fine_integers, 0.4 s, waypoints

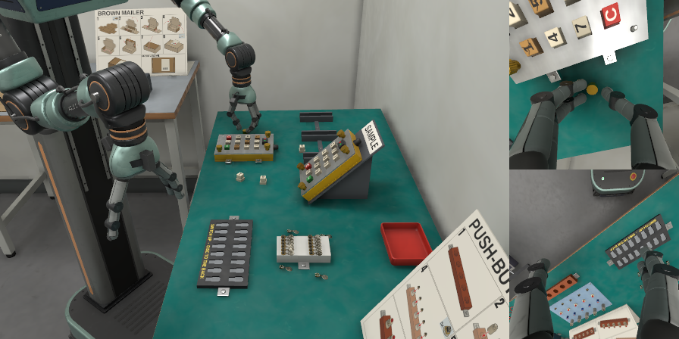R 475 -203 202, 0 0 -100, 0 100 0, 126, tips 0 -75 146, 12 74 147, -12 74 147. L 202 416 32, 0 0 -100, -97 -23 0, 21, tips 0 20 146, 12 -19 147, -12 -19 147. Base. Camera 1030 -571 679, -53 66 -54, 80 61 -4
47537,-20349,20180,-2,-31394,15,12610,0,-7490,14558,1151,7364,14674,-1152,7364,14674,20164,41623,3196,24623,-19475,3,2120,0,1956,14605,1151,-1866,14661,-1152,-1883,14661,0,0,0

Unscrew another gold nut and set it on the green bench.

47562,-20352,20173,-1,-31405,2,12610,0,-7487,14560,1152,7360,14675,-1151,7360,14675,20740,41269,6439,22759,-21665,29,2129,0,1920,14603,1152,-1836,14659,-1152,-1869,14665,-22,6,-2
